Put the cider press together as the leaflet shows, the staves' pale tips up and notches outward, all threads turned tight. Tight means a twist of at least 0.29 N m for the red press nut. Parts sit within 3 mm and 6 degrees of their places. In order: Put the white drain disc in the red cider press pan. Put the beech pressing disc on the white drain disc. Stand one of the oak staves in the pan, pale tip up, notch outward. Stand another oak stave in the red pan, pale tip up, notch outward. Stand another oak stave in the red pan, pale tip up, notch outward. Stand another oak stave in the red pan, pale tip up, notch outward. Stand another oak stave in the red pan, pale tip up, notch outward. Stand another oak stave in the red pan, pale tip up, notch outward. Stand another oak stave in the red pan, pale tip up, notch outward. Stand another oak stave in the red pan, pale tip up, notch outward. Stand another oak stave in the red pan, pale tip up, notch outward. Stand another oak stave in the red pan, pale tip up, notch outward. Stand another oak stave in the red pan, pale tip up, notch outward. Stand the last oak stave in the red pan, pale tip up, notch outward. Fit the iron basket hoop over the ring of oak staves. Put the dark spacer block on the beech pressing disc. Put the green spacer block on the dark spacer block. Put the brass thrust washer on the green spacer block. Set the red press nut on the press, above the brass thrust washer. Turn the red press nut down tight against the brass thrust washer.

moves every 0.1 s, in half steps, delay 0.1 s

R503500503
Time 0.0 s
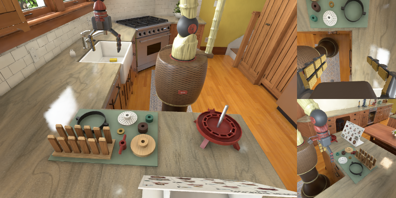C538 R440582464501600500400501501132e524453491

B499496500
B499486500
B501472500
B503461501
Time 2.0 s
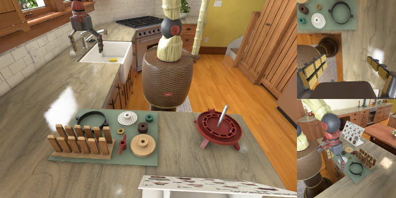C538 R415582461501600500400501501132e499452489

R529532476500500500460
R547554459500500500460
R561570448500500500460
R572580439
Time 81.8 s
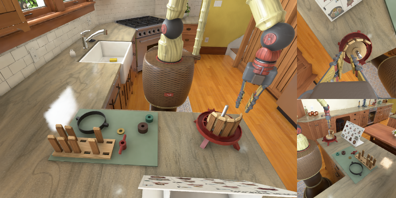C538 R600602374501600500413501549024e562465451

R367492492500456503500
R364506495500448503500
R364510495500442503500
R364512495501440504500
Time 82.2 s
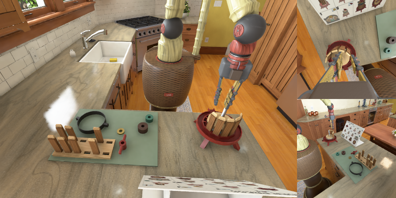C538 R574598372502600500403502522028e550461455

R364514495499440506500
R364514495498442504500
R363514496498442504500
R364514495498442504500
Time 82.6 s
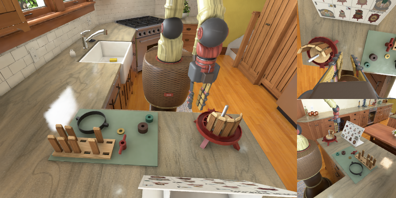C538 R546601370501600501402501481028e540461454

R364514495498440504500
R363514493500440503500
R361514494500440503500
R361514494498442504500
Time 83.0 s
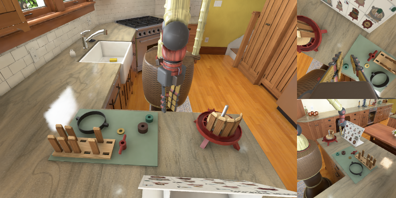C538 R518603369501600500418501443028e529462452

R363514493498442504500
R364514495498440504500
R363514496500440503500
R363514496498442504500
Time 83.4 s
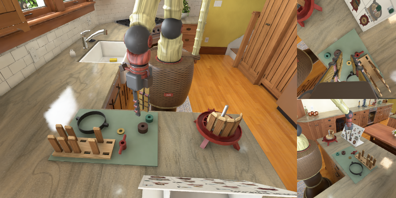C538 R490606367501600500448501415028e517466447

R363514496498446504500
R364518495498454504500
R370528495500464503500
R388548496500474503500
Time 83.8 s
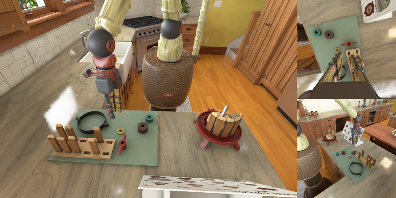C538 R463609365501600500482500402028e504472443

R413562498500484503500
R452564501
R480550504
R497526503
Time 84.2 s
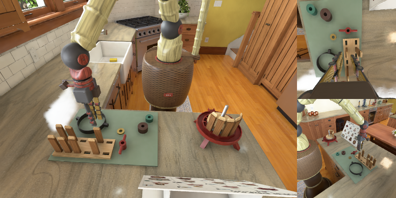C538 R444620364501600501495501400028e492482437

hold
hold
hold
hold
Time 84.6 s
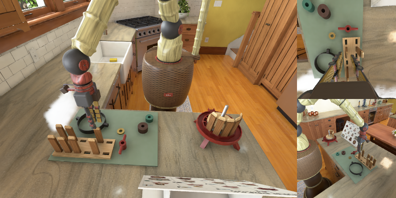C538 R443623364500600500495500400028e491484436

hold
hold
R501498502
hold
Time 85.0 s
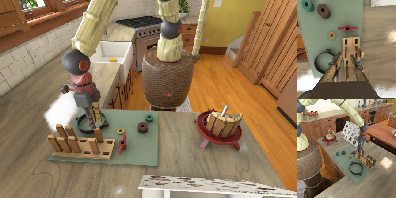C538 R443623364500600500495500400028e491484436

hold
hold
R503516503
R501532504
R501546504
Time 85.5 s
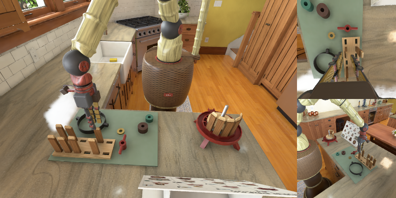C538 R443625364500600500495500400028e491484435

R500546503
R501542504
R501532504498498501472
R504518505
